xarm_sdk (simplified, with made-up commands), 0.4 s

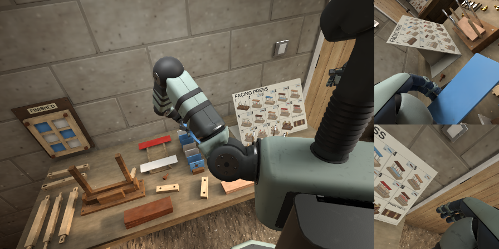R 578 -207 326, 1 0 -100, 100 0 1, 81, tips 13 -10 103, 18 89 104, 3 90 105, -11 90 102. L 416 395 169, 1 -2 -100, -72 69 -2, 52, tips 13 -5 105, 20 -70 105, 5 -70 105, -9 -34 52. Base. Camera -283 197 779, 75 25 -61, 23 -97 -12
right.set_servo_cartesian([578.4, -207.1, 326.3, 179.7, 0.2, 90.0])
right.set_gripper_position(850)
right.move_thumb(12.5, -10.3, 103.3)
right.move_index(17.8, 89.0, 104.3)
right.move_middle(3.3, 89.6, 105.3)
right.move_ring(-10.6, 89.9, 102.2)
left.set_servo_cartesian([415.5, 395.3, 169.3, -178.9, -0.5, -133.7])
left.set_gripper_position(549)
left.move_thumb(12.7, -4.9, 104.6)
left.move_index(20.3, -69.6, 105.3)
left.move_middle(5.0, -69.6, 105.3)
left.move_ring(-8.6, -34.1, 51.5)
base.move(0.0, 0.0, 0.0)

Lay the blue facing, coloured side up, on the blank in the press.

right.set_servo_cartesian([578.3, -207.3, 326.4, 179.6, 0.2, 90.0])
left.set_servo_cartesian([424.4, 312.1, 187.1, -179.0, -0.5, -165.7])
left.set_gripper_position(392)
left.move_thumb(12.8, -9.2, 104.7)
left.move_index(20.2, -67.5, 105.3)
left.move_middle(5.0, -67.2, 105.0)
left.move_ring(-8.6, -34.2, 51.9)
